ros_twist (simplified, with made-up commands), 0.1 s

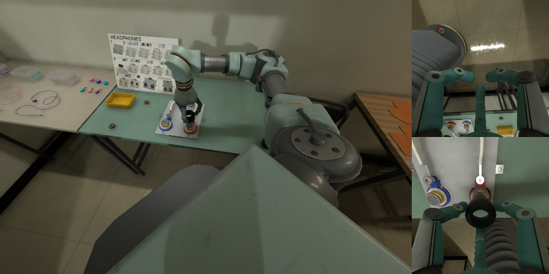R 463 -278 118, 0 0 -100, -99 -16 0, 53, tips 0 -34 147, 30 17 146, -31 17 146. L 314 370 200, 0 0 -100, 42 91 0, 22, tips 0 19 133, 17 -10 132, -17 -9 133. Base. Head -41 55. Camera 79 -46 581, 42 -37 -82, -66 -75 0

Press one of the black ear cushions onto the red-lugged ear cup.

right_twist: {linear: {x: 0.004, y: -0.001, z: -0.004}, angular: {x: -0.01, y: 0.02, z: 0.03}}
right_gripper: {position: 0.050}
right_thumb: {thumb_x: 0.000, thumb_y: 0.000, thumb_z: 0.000}
right_index: {index_x: 0.000, index_y: 0.000, index_z: 0.000}
right_middle: {middle_x: 0.000, middle_y: 0.000, middle_z: 0.000}
left_twist: {linear: {x: 0.000, y: 0.000, z: 0.000}, angular: {x: 0.00, y: 0.00, z: 0.00}}
left_gripper: {position: 0.022}
left_thumb: {thumb_x: 0.000, thumb_y: 0.000, thumb_z: 0.000}
left_index: {index_x: 0.000, index_y: 0.000, index_z: 0.000}
left_middle: {middle_x: 0.000, middle_y: 0.000, middle_z: 0.000}
cmd_vel: {linear: {x: 0.000, y: 0.000}, angular: {z: 0.00}}
head: {pan: 0.00, tilt: 0.00}
